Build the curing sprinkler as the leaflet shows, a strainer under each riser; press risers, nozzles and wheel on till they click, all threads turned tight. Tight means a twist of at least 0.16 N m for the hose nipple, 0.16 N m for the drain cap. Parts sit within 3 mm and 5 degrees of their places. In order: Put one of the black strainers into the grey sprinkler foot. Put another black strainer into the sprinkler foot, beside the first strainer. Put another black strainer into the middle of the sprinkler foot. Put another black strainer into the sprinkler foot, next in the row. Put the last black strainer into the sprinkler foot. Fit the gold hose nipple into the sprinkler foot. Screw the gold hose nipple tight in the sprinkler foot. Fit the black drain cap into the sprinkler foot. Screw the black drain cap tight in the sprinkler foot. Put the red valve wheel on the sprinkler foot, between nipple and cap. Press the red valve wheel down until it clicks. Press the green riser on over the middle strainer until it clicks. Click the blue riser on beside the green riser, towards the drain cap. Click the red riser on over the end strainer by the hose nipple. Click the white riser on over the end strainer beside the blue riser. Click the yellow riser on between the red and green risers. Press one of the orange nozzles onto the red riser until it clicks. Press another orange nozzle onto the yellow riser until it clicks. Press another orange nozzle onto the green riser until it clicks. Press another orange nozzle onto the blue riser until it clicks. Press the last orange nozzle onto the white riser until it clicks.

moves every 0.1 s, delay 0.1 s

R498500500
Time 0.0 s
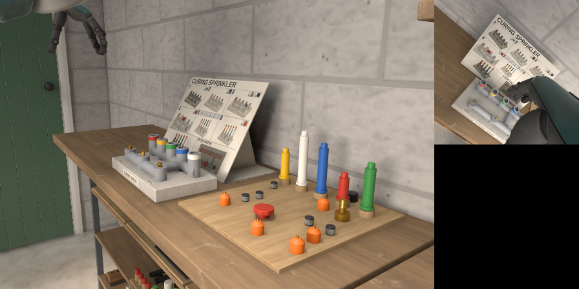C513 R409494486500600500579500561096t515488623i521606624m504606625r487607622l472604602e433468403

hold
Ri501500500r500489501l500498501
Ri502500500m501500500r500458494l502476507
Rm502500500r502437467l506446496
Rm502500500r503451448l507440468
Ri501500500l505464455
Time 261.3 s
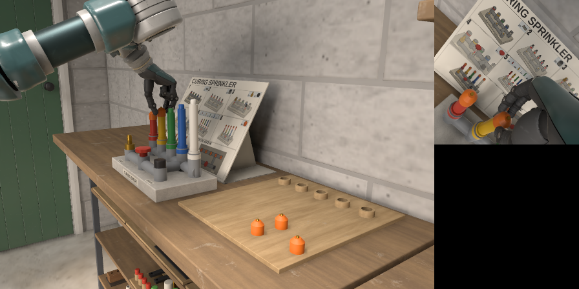C513 R457536510502600502574497567020t515531624i524566625m506566625r490543556l478541551e468479414

Rt500493500i500505500m500506500r500499501l500499501
Rm500506500r500500503l500499504
Rt500495501m500503501r500498505l500499503
Rr500499503l501498503
Rm501499500r500497504l501498503
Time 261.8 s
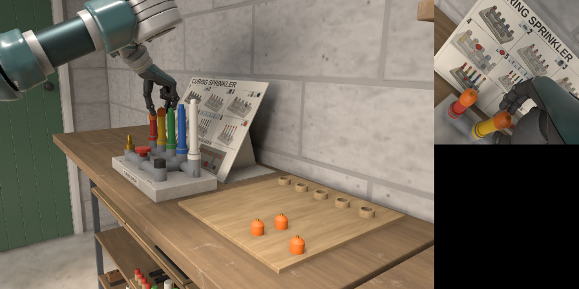C513 R457536510502600502574497567033t515524624i524571625m506572625r490542559l478540554e468479414

Rr500498504l501499503
R500498498
R500494498r500500502l500500502
R499488498
R499478496r500501501l500501501
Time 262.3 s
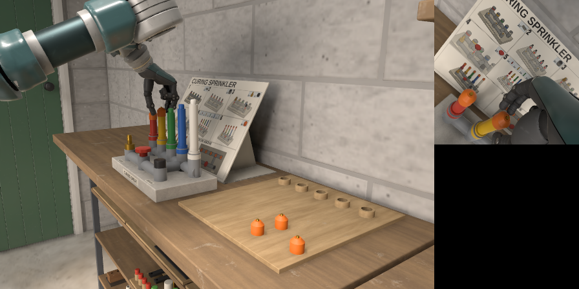C513 R457536510502600502574498567033t515523625i524571625m507571625r490539565l479538558e468479414

R500471491500501500500r500501501e501496492
R502472475500504500500
R505479460500507500500
R508485449500510501500
R511489446500512501500
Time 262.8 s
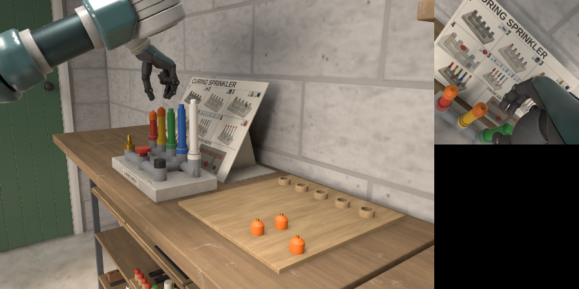C513 R459524499502600502578497562033t515523625i524571625m507571625r490540566l478539559e471478406

R513492445500513500500
R515495445499514500500
R517497444499516500500
R519498445499517500500
R522500446499518500500
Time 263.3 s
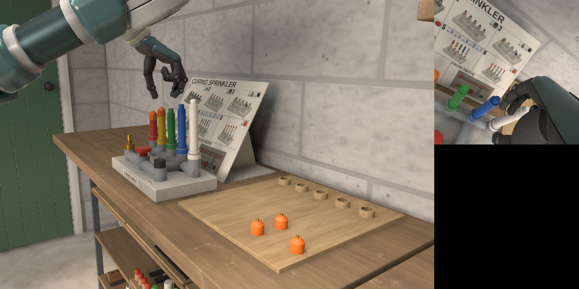C513 R467521472501600503591498541033t515523625i524571625m507571625r490540566l478539559e474476384

R524501447499519501500
R525503449499519501500
R526504450499519501500
R527506452499519500500e494507465
R528508453499520500500e498516468
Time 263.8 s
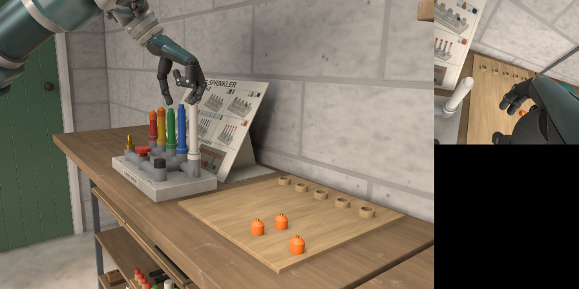C513 R480522446501600502599499510033t515523625i524571625m507571625r490540566l478539559e469471362

R530511455499519500500e496514471
R532513456499519500500e491506473
R532516458500519500500e491504477
R533519460500519500500
R533524463499518500500
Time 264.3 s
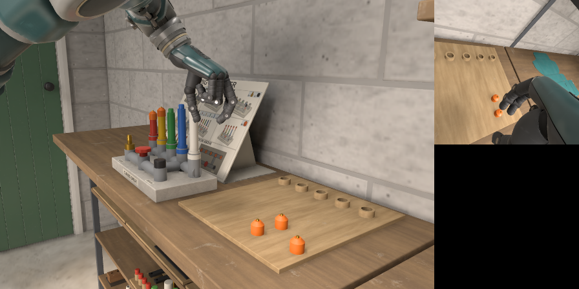C513 R495528426500600502598500480033t515523625i524571625m507571625r490540566l478539559e465477346

R532528466499517500500
R530533471499515499500
R528538475499514499500e507513500
R523544480499513499500e511517504
R518547485500512500500t500499500
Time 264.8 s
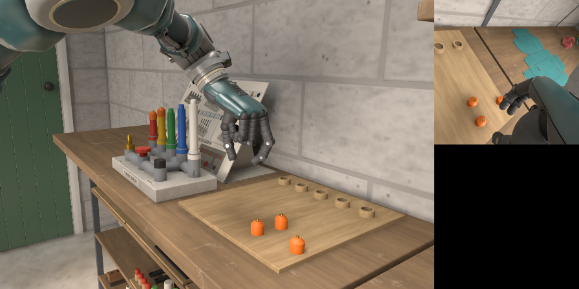C513 R513545408500600501587500451033t515523625i524571625m507571625r490540566l478539559e464480342

R512544491500509500500
R506538496500506500500e510506515
R502528499499504499500
R500519500499503499500
R499509500
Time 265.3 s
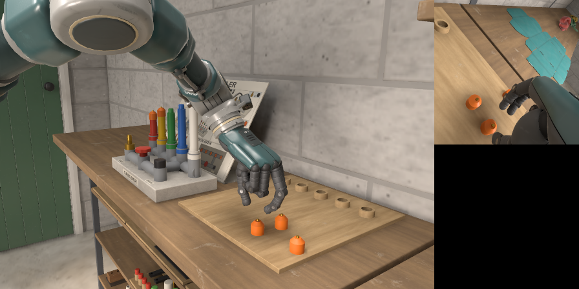C513 R518565405500600500580500440034t515522625i524571625m507571625r490540566l478539559e469485346

hold
hold
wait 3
R499500501
R498500502
R498500503
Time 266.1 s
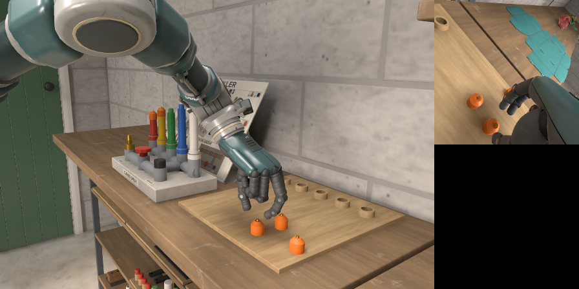C513 R518567405500600500580500439034t515522625i524571625m507571625r490540566l478539559e470485348

hold
hold
hold
R498503500
R498507500
R498513501
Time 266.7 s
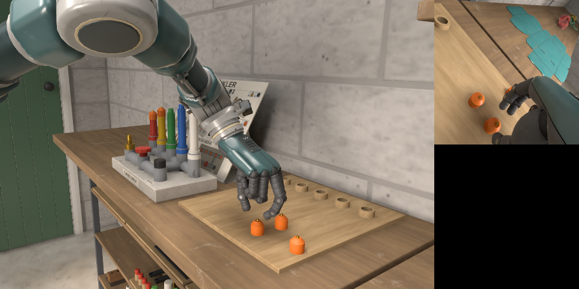C513 R518567405500600500580500439034t515522625i524571625m507571625r490540566l478539559e470486348

R498517501
R498516501
R499511500e504508503
R499505500
hold
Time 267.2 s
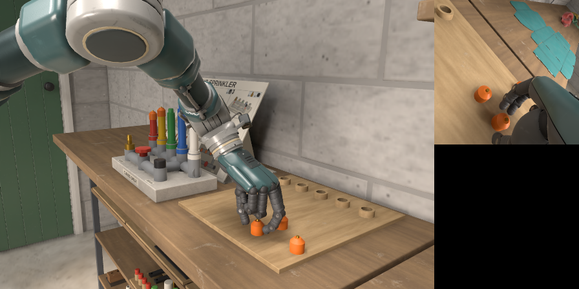C513 R518574405500600500580500439034t515522625i524571625m507571625r490540566l478539559e472488350

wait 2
Rt500506500i500495500m500495500
Ri500490500m500490500
Rt500506500i500495500m500496500
Rt500505500i500495500m500495500
Rt500501500i499499500m499500500
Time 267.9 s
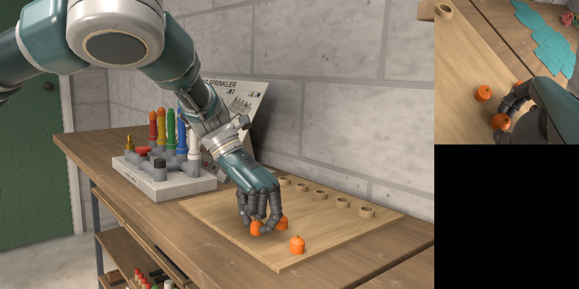C513 R518575405500600500580500439022t515527625i524564625m507564625r490540566l478539559e472488350

Rt500505498i499496499m499497499r500500499
Rt501509497i499495498m500496498r500500497l501500497
Rt501510497
R499497500t501507498i499496499m500497499r500500497
R498491501r500500497l501500498
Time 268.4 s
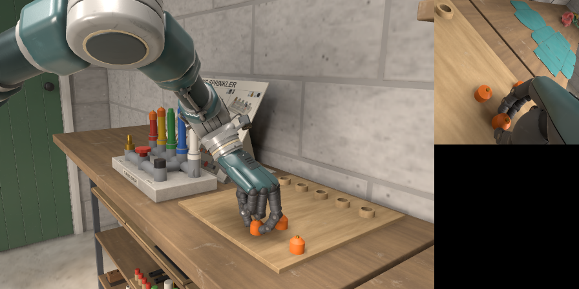C513 R518575405500600500580500439019t515529624i524563625m506563625r490540563l479539557e472488350

R494482503500499500500l500500498
R487474509500496500500r500500497l500500498
R478467516500493500500i500496499l500500498e495491496
R470464523500490500500t500506499r500501497l500501498e496492498
R467463528500488500500t500507499l500501498e498493501
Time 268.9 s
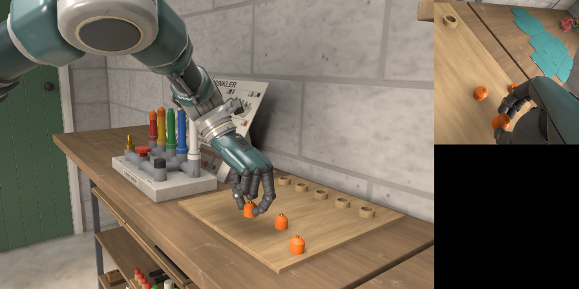C513 R513565408500600500582500443019t515529624i524563625m506563625r490540560l479539554e470485348

R466464531500486501500t500509498i499495499m500496499
R467465534500485501500t501510497i499495498r500501499l500501499
R468466535500483500500l500501499
R469467537500482500500t501511497i499494498m500494498r500501499
R470467538500481500500r499501499e507500516
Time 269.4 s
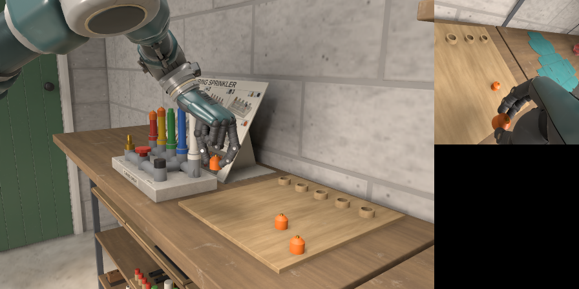C513 R497547424500600500594500465018t515530624i524563625m506563625r490542557l478541552e469480350

R471469539500480501500e509503519
R473470540501480501500e509503522
R474471541501480500500e509502526
R476471542500480500500e509503529
R477472543500480500500e509504533
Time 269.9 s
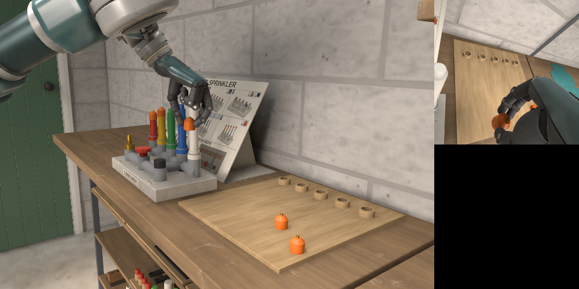C513 R483531443500600501600500499018t514530624i524562625m506563625r490542556l478541551e473480361

R478473545500480500500e509506536
R480475547501481500500
R482477549501481500500e503500540
R483479551501482500500e499495540
R484482553501483500500e498498543
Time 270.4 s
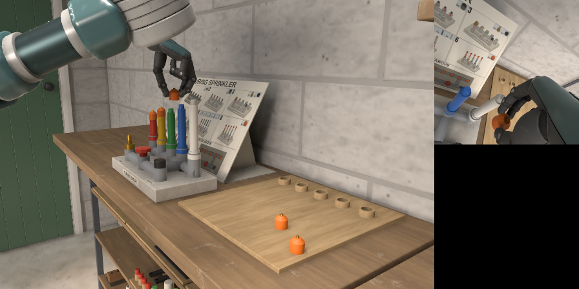C513 R472518466500600500594500533018t514530624i524562625m506563625r490542556l478541551e476482380

R487491554501485500500
R491502554501486500500
R495515545501489500500
R497526531501491500500
R498528516501494500500
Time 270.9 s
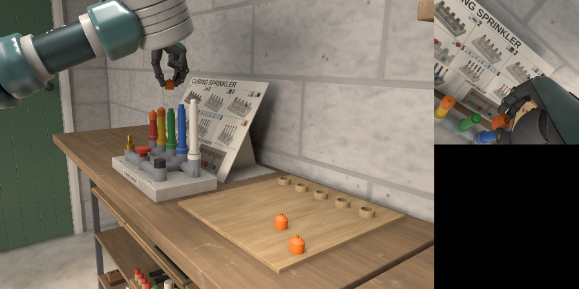C513 R467516493499600499583501556018t514530624i524562625m506563625r490542556l478541551e474483401

R499522506
R499513500501499499500
R499505499
hold
R499499499
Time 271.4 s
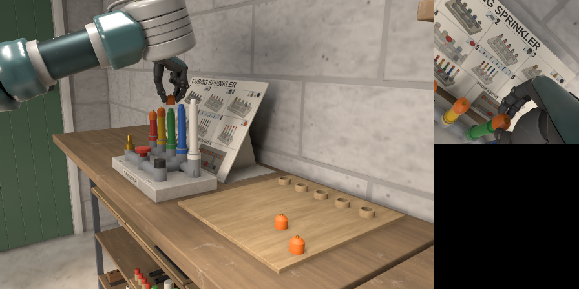C513 R466526497500600500579500561018t514530624i524562625m506563625r490542556l478541551e475487403

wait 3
R500499498
R500499497
R500499497
hold
Rt502510498m500494498r500501499
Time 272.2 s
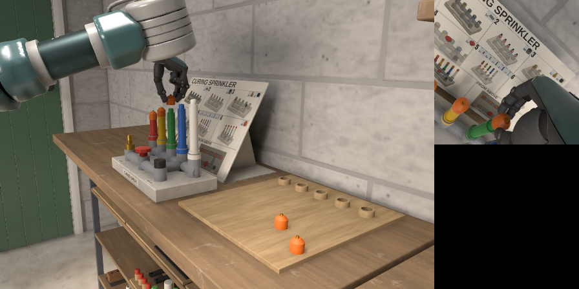C513 R467526497500600500579500561018t514530624i524562625m506563625r490542556l478541551e476487403

hold
hold
R498501499500500498500
R497503499500500496500
R497505499500500496500
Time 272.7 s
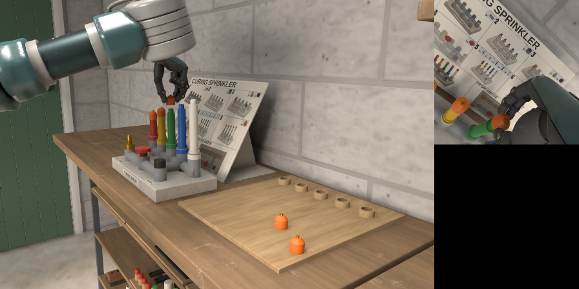C513 R467526497501600500580499561018t515529624i524562625m507562625r490543556l478541551e476487403

R498506499
R499505499
R500503499
R499501499
hold
